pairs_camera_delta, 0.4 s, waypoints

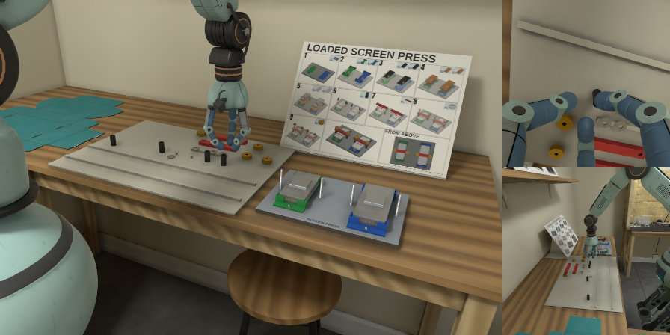R -52 -58 947, -2 90 43, -78 -28 56, 22, tips 0 -19 147, 16 9 147, -16 9 147. Base. Camera 424, 3 -90 -42

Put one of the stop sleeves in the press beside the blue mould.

position x=-13 y=+5 z=+18 rotation rx=+0.6 ry=-11.6 rz=-5.2 grip=-1 index index_x=+0 index_y=+0 index_z=+0 middle middle_x=+0 middle_y=+0 middle_z=+0 | base forward=+0 left=+0 turn_left=+0.0
